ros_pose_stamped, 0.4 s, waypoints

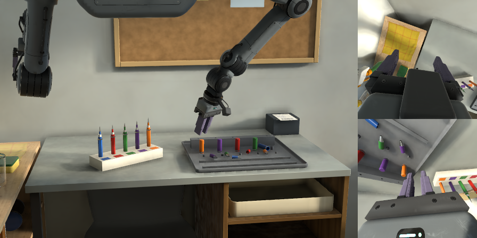R 325 -245 113, 29 24 -93, -62 78 0, 21. L 466 368 326, 40 18 -90, 17 -98 -12, 94. Base. Camera -1459 81 579, 96 -13 -23, -14 -99 0
right_pose: {position: {x: 0.3253, y: -0.2448, z: 0.1133}, orientation: {x: -0.322, y: 0.927, z: 0.065, w: 0.181}}
right_gripper: {position: 0.0209}
left_pose: {position: {x: 0.4660, y: 0.3679, z: 0.3259}, orientation: {x: -0.971, y: -0.071, z: -0.212, w: 0.079}}
left_gripper: {position: 0.0940}
base: {forward: 0.0000, left: 0.0000, turn_left: 0.000}

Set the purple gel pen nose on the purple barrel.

right_pose: {position: {x: 0.3278, y: -0.2855, z: 0.0693}, orientation: {x: -0.266, y: 0.931, z: 0.069, w: 0.240}}
left_pose: {position: {x: 0.4659, y: 0.3681, z: 0.3265}, orientation: {x: -0.971, y: -0.070, z: -0.213, w: 0.081}}
base: {forward: -0.0002, left: 0.0004, turn_left: 0.000}
